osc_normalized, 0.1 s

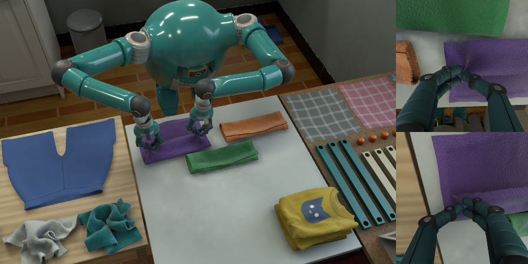R 461 -265 827, 0 8 -100, 0 100 8, 0, tips 0 -7 143, 12 8 146, -12 8 145. L 443 -70 828, 0 -7 -100, -1 -100 7, 0, tips 0 8 143, 12 -7 146, -12 -8 145. Base. Camera 1299 -354 1993, -58 19 -79, 28 96 2

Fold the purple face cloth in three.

[-0.016, 0.001, -0.010, 0.000, 0.000, 0.000, 1.00, 0.000, 0.000, 0.000, 0.000, 0.000, 0.000, 0.000, 0.000, 0.000, -0.019, 0.001, -0.005, 0.000, 0.000, 0.000, 1.00, 0.000, 0.000, 0.000, 0.000, 0.000, 0.000, 0.000, 0.000, 0.000, 0.000, 0.000, 0.000]
